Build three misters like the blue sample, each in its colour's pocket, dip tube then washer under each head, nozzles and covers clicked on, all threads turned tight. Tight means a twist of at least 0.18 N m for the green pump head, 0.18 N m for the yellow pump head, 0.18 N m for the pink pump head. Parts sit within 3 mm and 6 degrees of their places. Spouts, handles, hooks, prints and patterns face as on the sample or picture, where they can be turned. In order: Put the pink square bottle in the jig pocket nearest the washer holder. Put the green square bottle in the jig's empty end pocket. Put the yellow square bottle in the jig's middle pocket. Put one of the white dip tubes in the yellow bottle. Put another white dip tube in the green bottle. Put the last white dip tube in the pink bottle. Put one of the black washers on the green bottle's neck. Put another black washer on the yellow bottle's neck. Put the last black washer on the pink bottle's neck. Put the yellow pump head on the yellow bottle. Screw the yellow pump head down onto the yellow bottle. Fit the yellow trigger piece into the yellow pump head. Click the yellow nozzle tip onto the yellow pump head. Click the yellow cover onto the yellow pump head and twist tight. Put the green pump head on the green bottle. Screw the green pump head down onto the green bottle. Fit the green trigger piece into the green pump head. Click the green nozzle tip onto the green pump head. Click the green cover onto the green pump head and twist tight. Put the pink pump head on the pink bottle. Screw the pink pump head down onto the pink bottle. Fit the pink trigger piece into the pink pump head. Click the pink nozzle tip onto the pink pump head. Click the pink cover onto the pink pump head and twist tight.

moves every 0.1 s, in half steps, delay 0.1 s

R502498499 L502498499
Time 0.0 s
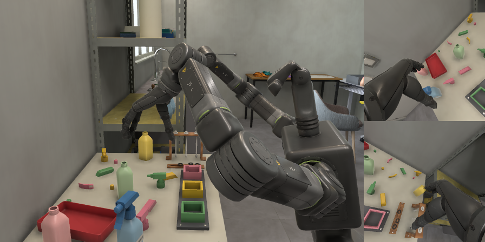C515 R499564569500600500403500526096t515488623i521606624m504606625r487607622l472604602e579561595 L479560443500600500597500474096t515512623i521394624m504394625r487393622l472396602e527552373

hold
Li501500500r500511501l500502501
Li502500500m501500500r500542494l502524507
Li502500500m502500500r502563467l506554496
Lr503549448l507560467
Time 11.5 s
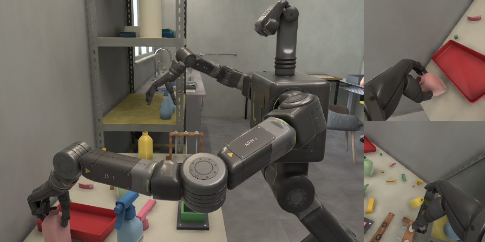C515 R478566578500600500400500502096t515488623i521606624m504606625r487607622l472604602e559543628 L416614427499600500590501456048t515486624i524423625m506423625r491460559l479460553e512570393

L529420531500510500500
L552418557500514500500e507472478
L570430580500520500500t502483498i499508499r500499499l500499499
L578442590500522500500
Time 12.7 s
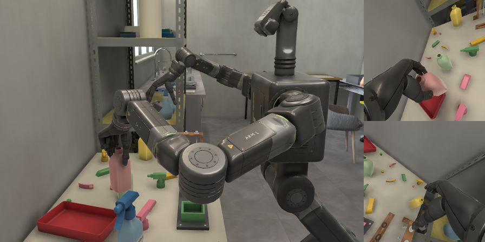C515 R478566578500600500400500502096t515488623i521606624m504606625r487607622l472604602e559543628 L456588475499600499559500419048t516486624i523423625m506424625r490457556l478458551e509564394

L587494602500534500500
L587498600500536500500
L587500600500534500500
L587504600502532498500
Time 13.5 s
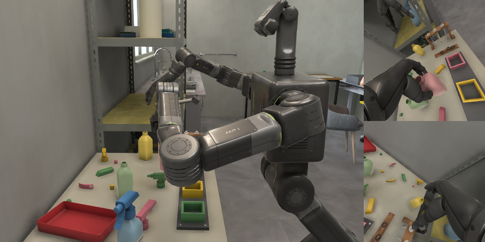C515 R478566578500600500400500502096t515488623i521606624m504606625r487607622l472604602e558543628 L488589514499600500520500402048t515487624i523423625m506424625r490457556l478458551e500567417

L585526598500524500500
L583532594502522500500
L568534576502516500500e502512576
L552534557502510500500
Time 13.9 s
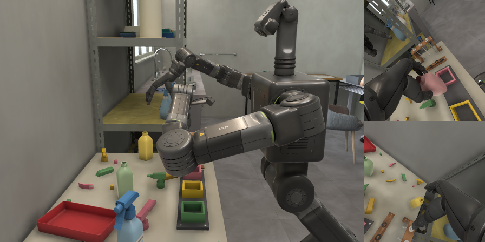C515 R478566578500600500400500502096t515488623i521606624m504606625r487607622l472604602e558543627 L507595536499600500501500400048t515487624i523423625m506424625r490457556l478458551e498571439

L531524531500506500500
L514512512
hold
L500498498502500500500
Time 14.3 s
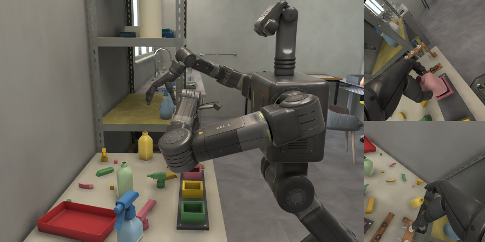C515 R478566578500600500400500502096t515488623i521606624m504606625r487607622l472604602e558543627 L512600542500600500497500400048t515487624i523423625m506424625r490457556l478458551e499572443

hold
L502500498
L500514498502502502500
L500532498504504502500
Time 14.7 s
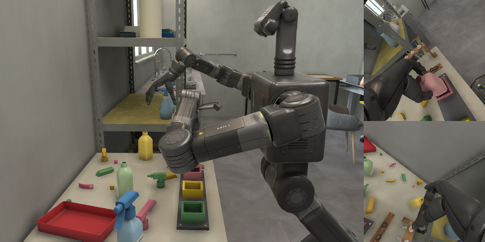C515 R478566578500600500400500502096t515488623i521606624m504606625r487607622l472604602e558543627 L512600542500600500497500400048t515487624i523423625m506424625r490457556l478458551e499572443

L500544498
L500548496
L500540498t499483498i500508499
L502528498500500502500
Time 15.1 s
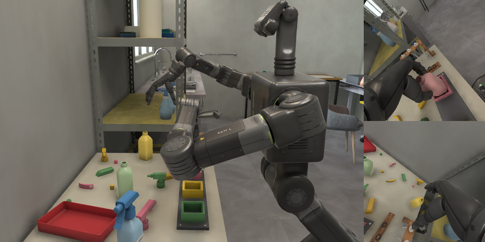C515 R478566578500600500400500502096t515488623i521606624m504606625r487607622l472604602e558543627 L512609542499600502495502400048t515487624i523423625m506424625r490457556l478458551e501578441

hold
L502504498
hold
Lt502483498m500509498
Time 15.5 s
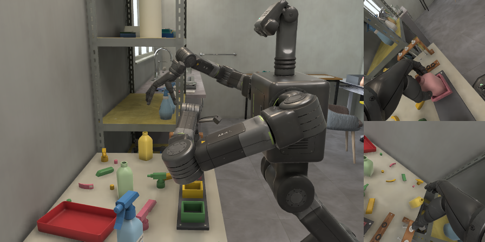C515 R478566578500600500400500502096t515488623i521606624m504606625r487607622l472604602e558543627 L512611542498600502495502400051t513488624i524423625m506423625r490457556l478458551e501579441

hold
Lt501492499i500504499m500504499
L500500498t499500500i499500500m499500500
Lt500501500i500499500m500499500
L500498496t500501500i500498500m500498500
L502492496t500501500i500498500m500498500
L502480496t500502500i500497500m500497500
L502458498t501507500i500491500m500491500r500502504l500501503
L502434500t501511500i500487500m500487500
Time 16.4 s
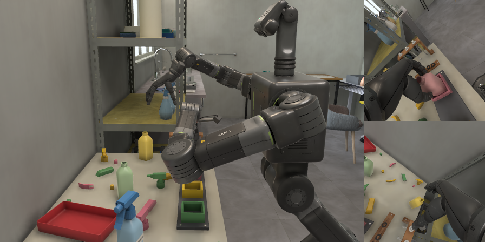C515 R478566578500600500400500502096t515488623i521606624m504606625r487607622l472604602e558543627 L512609542498600502495502400056t513491624i524419625m506419625r490457556l478458551e501577441

L496424496t501515500i500484500m500484500r500502507l501502506
L486426488500498500500t501509500
L461444471500494498500t501504500r500500504l500500503
L429458452500490498500r500500502l500500502
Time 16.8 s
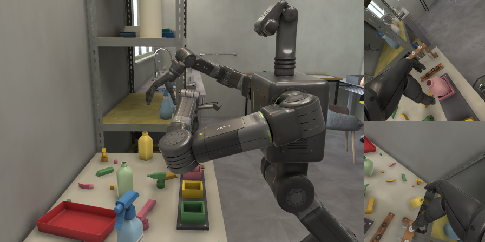C515 R478566578500600500400500502096t515488623i521606624m504606625r487607622l472604602e558543627 L510595541498600502496502400088t514505624i524402626m506402625r490460563l479461557e498570441

L400476437498484498500r500500502l500500502
L388486429498482500500
L384494427498480500500
L384500427500478500500
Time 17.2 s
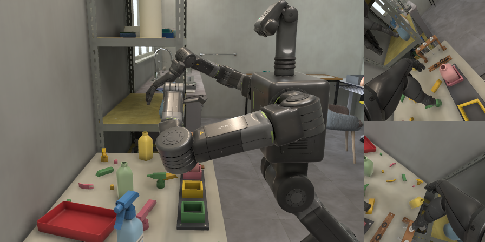C515 R478566578500600500400500502096t515488623i521606624m504606625r487607622l472604602e558543627 L493591531499600501505501400089t515505624i524401625m506402625r490460565l479460559e498568432

L384504427500476500500e505490452
L386508427500476500500
L388512429498478500500
L392522429498482500500
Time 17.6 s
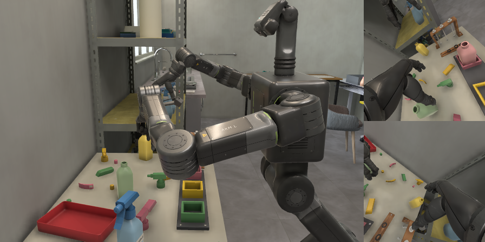C515 R478566578500600500400500502096t515488623i521606624m504606625r487607622l472604602e558543628 L467592514499600501522501403089t515505624i524401625m506402625r490460566l479460559e499566421

L406526438500486500500
L433532456500490500500
L463526475
L486512488
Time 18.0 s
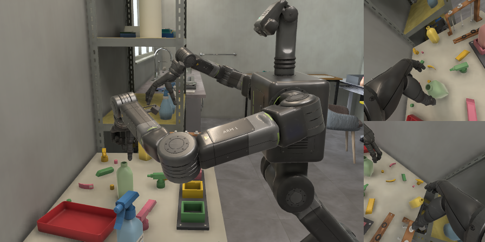C515 R478566578500600500400500502096t515488623i521606624m504606625r487607622l472604602e558543628 L451597504500600500531500405089t515505624i524401625m506402625r490460566l479460559e499567419

hold
hold
hold
hold
hold
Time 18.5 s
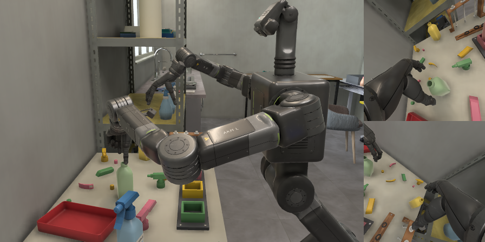C515 R478566578500600500400500502096t515488623i521606624m504606625r487607622l472604602e559543628 L449599503500600500531500405089t515505624i524401625m506402625r490460566l479460559e500568419

hold
L502498496
hold
hold
hold
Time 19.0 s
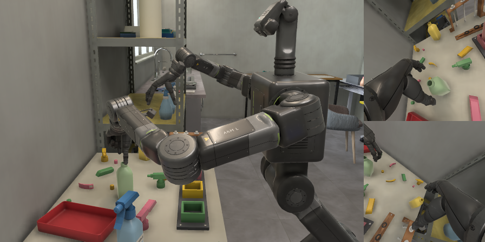C515 R478566578500600500400500502096t515488623i521606624m504606625r487607622l472604602e558543628 L449599503500600500531500405089t515505624i524401625m506402625r490460566l479460559e500568419

L502520498t500494500i500505500m500506500
L502544498t500489500i500511500m500511500
L502568498t500489500i500511500m500512500
L502570498t500489500i500511500m500512500
L502562498t500489500i500511500m500512500
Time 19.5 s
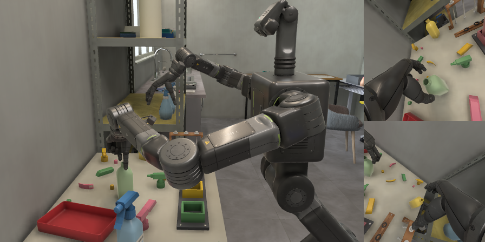C515 R478566578500600500400500502096t515488623i521606624m504606625r487607622l472604602e558543628 L449609503500600500531500405066t515494625i524413626m506413625r490460566l479460559e501574419

L502542500t500490500i500512500m500511500e506516500
L502520500t500491500i500505500m500505500
Lt500497500i500500499m500501500
Lt501490499i499502499m500503499r500500498l500500498
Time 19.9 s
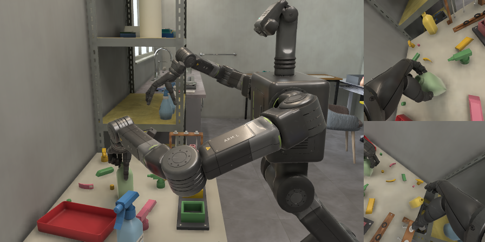C515 R478566578500600500400500502096t515488623i521606624m504606625r487607622l472604602e558543628 L449616503500600500531500405052t515489625i524422626m506422626r490460566l479460559e502576419

Lt502483498i499506499m500507498r500500497
Lt502483498i499507500m500508498l501500497
L502502498t501482497i500510499m500510498r500500497
Lr500500497l501499498
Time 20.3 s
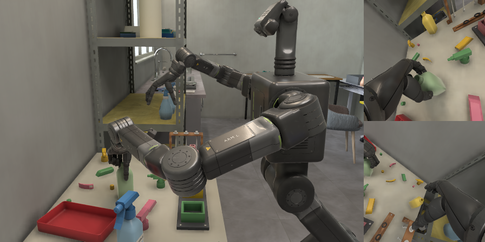C515 R478566578500600500400500502096t515488623i521606624m504606625r487607622l472604602e558543628 L449616503500600500531500405050t515487624i523422625m506422625r490460563l479460556e502576419

L502494498r500500497l500500498
L502480498r500500497l500500498
L504460492
L509442480500504500500t501482498i499508499r500499497l500499498
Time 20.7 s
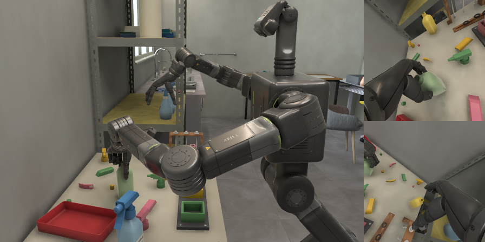C515 R478566578500600500400500502096t515488623i521606624m504606625r487607622l472604602e558543628 L449613503500600500531500405049t515487624i524422625m506423625r490460559l479460554e502575419

L523436455500512500500
L536438429500522500500
L542448417500526500500r499499499l500499499
L536460427500520500500
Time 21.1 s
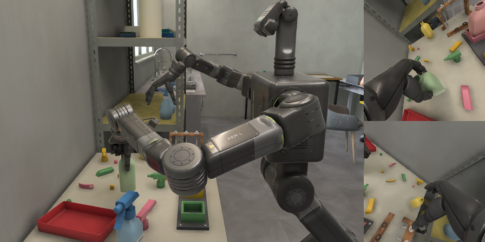C515 R478566578500600500400500502096t515488623i521606624m504606625r487607622l472604602e558543628 L454602491499600500519500402049t515487624i524422625m506423625r490459557l478459552e504571408

L525476451500512500500
L511488478
hold
L502498500498500498500
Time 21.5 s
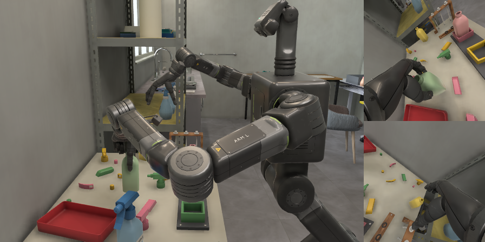C515 R478566578500600500400500502096t515488623i521606624m504606625r487607622l472604602e559543628 L457599485499600500514500401049t515487624i524422625m506423625r490458556l478458551e506570403

hold
hold
B499500500
B492500500
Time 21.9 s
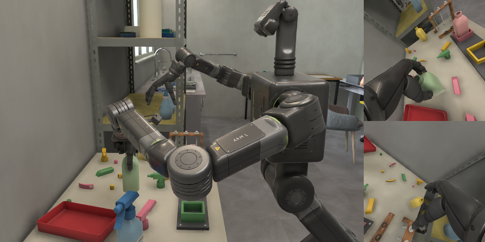C515 R478566578500600500400500502096t515488623i521606624m504606625r487607622l472604602e559543628 L457599485500600499514499401049t515487624i524422625m506423625r490458556l478458551e505570404

B479500500
B464500499
B452500499
B442500499
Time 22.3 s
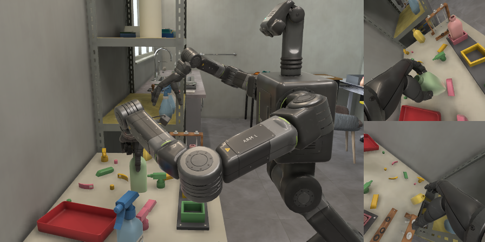C515 R491566578500600500400500502096t515488623i521606624m504606625r487607622l472604602e573543628 L470599485500600499514499401049t515487624i524422625m506423625r490458556l478458551e518570403

B439500500
L500498498 B441500499
B446499499
B457499499
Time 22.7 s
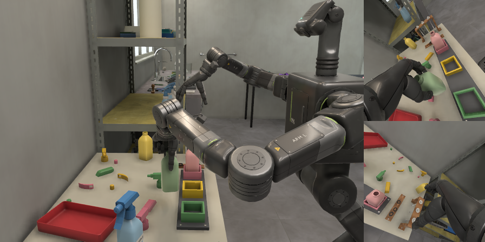C515 R517566577500600500400500503096t515488623i521606624m504606625r487607622l472604602e597543627 L496598485500600499514499401049t515487624i524422625m506423625r490458556l478458551e542570403

B470500500
B485500500
hold
hold
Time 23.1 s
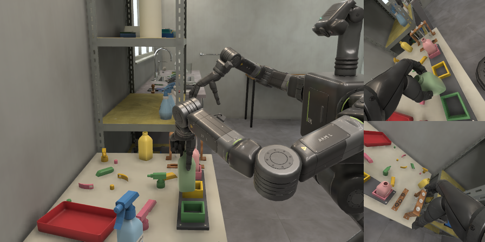C515 R525566577500600500400500503096t515488623i521606624m504606625r487607622l472604602e605543627 L504598485499600499514499401049t515487624i524422625m506423625r490458556l478458551e551570403

hold
hold
hold
hold
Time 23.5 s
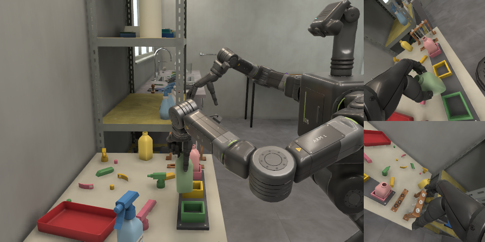C515 R524566578500600500400500503096t515488623i521606624m504606625r487607622l472604602e605543627 L503599485500600499514499401049t515487624i524422625m506423625r490458556l478458551e550570403

hold
hold
hold
hold
